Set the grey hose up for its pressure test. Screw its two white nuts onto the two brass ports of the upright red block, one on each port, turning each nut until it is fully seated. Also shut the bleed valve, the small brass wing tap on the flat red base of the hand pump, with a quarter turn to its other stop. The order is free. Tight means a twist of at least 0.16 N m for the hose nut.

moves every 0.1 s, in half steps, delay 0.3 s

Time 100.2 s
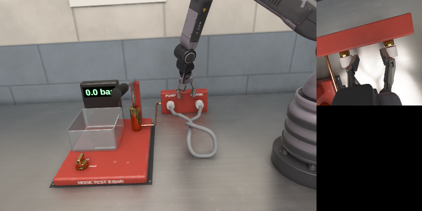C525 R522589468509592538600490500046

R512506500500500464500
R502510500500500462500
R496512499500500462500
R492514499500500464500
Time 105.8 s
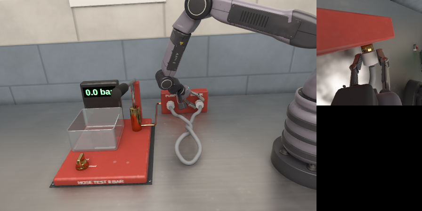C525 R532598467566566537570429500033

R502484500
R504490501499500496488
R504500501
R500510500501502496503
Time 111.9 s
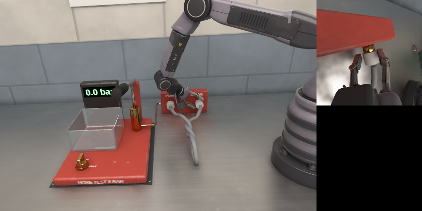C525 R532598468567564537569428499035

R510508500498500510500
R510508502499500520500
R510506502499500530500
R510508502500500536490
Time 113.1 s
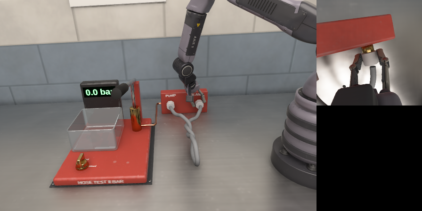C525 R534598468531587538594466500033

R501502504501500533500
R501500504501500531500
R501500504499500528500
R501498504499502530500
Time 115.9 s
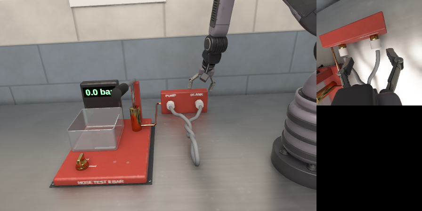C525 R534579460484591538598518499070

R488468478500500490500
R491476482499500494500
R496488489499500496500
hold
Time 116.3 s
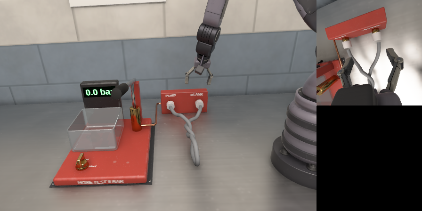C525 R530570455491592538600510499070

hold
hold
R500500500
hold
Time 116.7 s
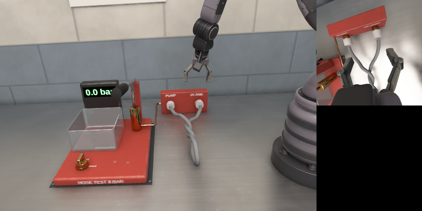C525 R529568453494593537600507499070

hold
hold
hold
hold
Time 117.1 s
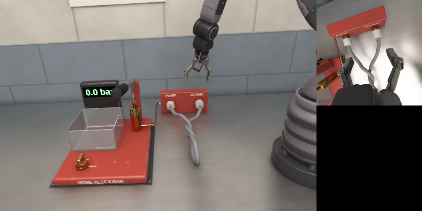C525 R529568453494593537600507499070

hold
hold
hold
hold
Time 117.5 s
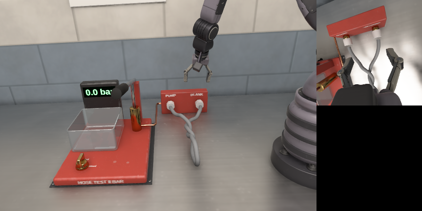C525 R529568453494593537600507499070

done
